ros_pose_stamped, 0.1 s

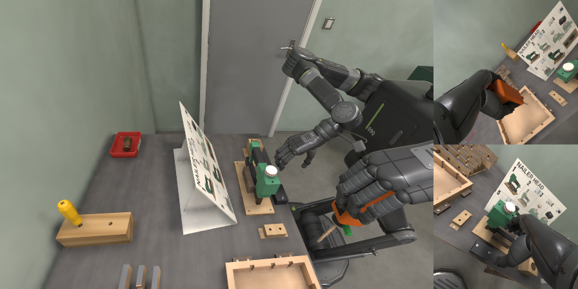R 376 73 191, 0 0 -100, 99 16 0, 72, tips 15 3 124, 21 90 126, 4 90 125, -13 91 121, -27 89 109. L 421 347 418, 0 0 -100, -100 9 1, 36, tips 14 -21 124, 20 -71 125, 3 -72 125, -12 -65 122, -28 -68 109. Base. Camera 678 519 675, -5 -74 -67, -100 -1 8
right_pose: {position: {x: 0.3760, y: 0.0730, z: 0.1909}, orientation: {x: 0.649, y: 0.761, z: 0.001, w: 0.002}}
right_gripper: {position: 0.0723}
right_thumb: {thumb_x: 0.0153, thumb_y: 0.0028, thumb_z: 0.1242}
right_index: {index_x: 0.0213, index_y: 0.0900, index_z: 0.1257}
right_middle: {middle_x: 0.0039, middle_y: 0.0903, middle_z: 0.1254}
right_ring: {ring_x: -0.0128, ring_y: 0.0910, ring_z: 0.1213}
right_little: {little_x: -0.0270, little_y: 0.0890, little_z: 0.1092}
left_pose: {position: {x: 0.4214, y: 0.3469, z: 0.4175}, orientation: {x: 0.674, y: -0.739, z: -0.002, w: 0.001}}
left_gripper: {position: 0.0356}
left_thumb: {thumb_x: 0.0142, thumb_y: -0.0210, thumb_z: 0.1244}
left_index: {index_x: 0.0201, index_y: -0.0713, index_z: 0.1250}
left_middle: {middle_x: 0.0031, middle_y: -0.0721, middle_z: 0.1251}
left_ring: {ring_x: -0.0122, ring_y: -0.0652, ring_z: 0.1215}
left_little: {little_x: -0.0277, little_y: -0.0677, little_z: 0.1091}
base: {forward: 0.0000, left: 0.0000, turn_left: 0.000}

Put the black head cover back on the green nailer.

right_pose: {position: {x: 0.3752, y: 0.0730, z: 0.1407}, orientation: {x: 0.649, y: 0.761, z: -0.001, w: 0.001}}
right_gripper: {position: 0.0720}
right_thumb: {thumb_x: 0.0154, thumb_y: 0.0029, thumb_z: 0.1242}
right_index: {index_x: 0.0212, index_y: 0.0902, index_z: 0.1256}
right_middle: {middle_x: 0.0040, middle_y: 0.0899, middle_z: 0.1254}
right_ring: {ring_x: -0.0128, ring_y: 0.0908, ring_z: 0.1211}
right_little: {little_x: -0.0277, little_y: 0.0925, little_z: 0.1078}
left_pose: {position: {x: 0.4217, y: 0.3471, z: 0.4183}, orientation: {x: 0.674, y: -0.739, z: -0.002, w: 0.001}}
left_gripper: {position: 0.0204}
left_thumb: {thumb_x: 0.0187, thumb_y: -0.0611, thumb_z: 0.1084}
left_index: {index_x: 0.0208, index_y: -0.0461, index_z: 0.1170}
left_middle: {middle_x: 0.0041, middle_y: -0.0573, middle_z: 0.1195}
left_ring: {ring_x: -0.0122, ring_y: -0.0652, ring_z: 0.1216}
left_little: {little_x: -0.0276, little_y: -0.0676, little_z: 0.1091}
base: {forward: 0.0000, left: 0.0002, turn_left: 0.000}
